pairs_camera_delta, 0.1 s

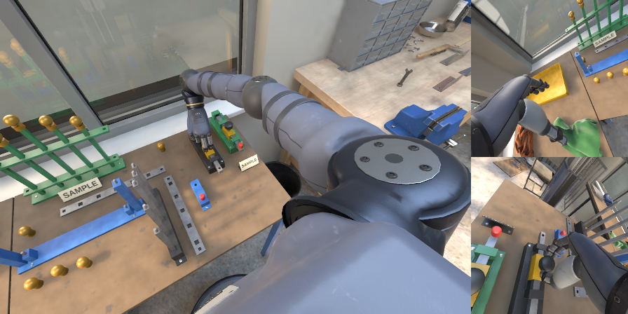R -105 -52 789, 0 59 81, 22 79 -57, 25, tips 15 27 124, 24 68 125, 6 67 124, -10 42 56, -22 41 51. L -576 337 206, 0 58 81, 67 60 -43, 96, tips 15 12 123, 21 -106 124, 4 -106 125, -13 -107 122, -28 -104 102. Base. Head -42 54. Camera 709, 0 -58 -81

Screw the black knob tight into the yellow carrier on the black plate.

R: position x=+1 y=-1 z=+1 rotation rx=+0.0 ry=+14.8 rz=+21.4 grip=-15 thumb thumb_x=+3 thumb_y=+21 thumb_z=-7 index index_x=-2 index_y=-11 index_z=-3 middle middle_x=+0 middle_y=-8 middle_z=-3 ring ring_x=+0 ring_y=+0 ring_z=+0 little little_x=+0 little_y=+0 little_z=+0 | L: position x=+1 y=+0 z=+0 rotation rx=+0.0 ry=-0.1 rz=+0.0 | base forward=+0 left=+0 turn_left=+0.0
